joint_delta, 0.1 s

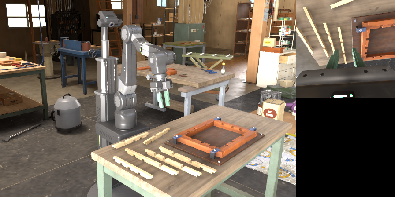R joints 5 18 80 3 69 -10, 539 -98 238, 24 2 -97, -7 100 1, 36. Torso joints 401. Base. Camera 1544 -1032 670, -74 61 -28, 63 77 1

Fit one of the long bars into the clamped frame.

R534568474515431448500
